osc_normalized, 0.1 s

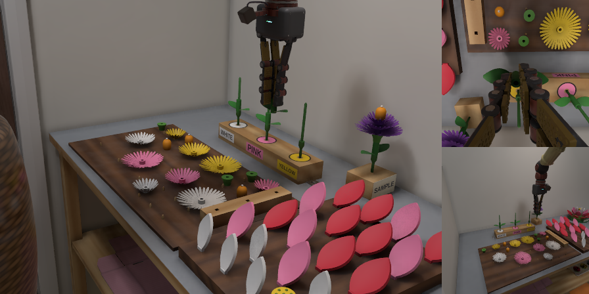R 669 -225 202, -1 0 -100, 31 95 0, 11. Camera -208 -734 489, 75 55 -37, 60 -80 3

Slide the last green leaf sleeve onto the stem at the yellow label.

[0.081, -0.017, 0.030, -0.004, 0.003, 0.009, 0.88]
